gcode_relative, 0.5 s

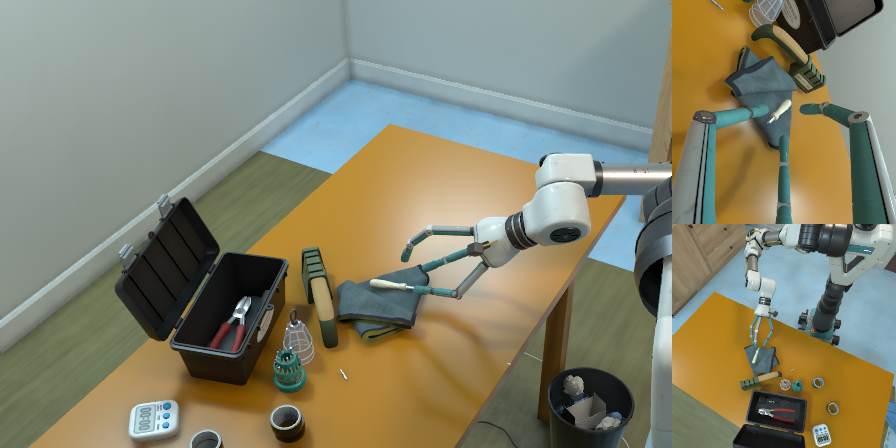R 469 -363 70, 81 2 -58, 31 -86 41, 53, tips 0 -32 200, 29 17 199, -28 16 200. Camera 132 695 1058, 33 -72 -62, -93 -35 -9

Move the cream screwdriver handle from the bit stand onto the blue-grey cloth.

G91 G1 X-5.6 Y-0.4 Z45.3 A-0.3 B9.8 C-0.1 S52.9
